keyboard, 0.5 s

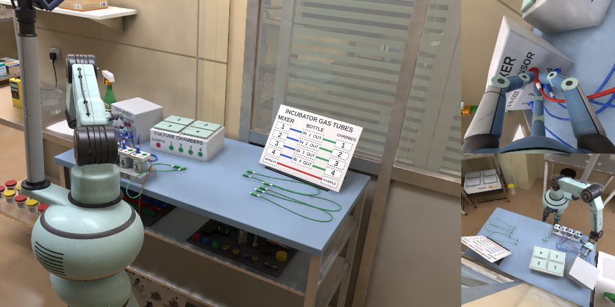R -441 808 2002, 64 38 67, -26 93 -27, 7, tips 0 -14 145, 7 5 145, -10 6 145. Base. Camera 897, 2 42 91, 100 -5 0

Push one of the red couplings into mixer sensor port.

> d5 f2 w5 z5 middle 0 1 1
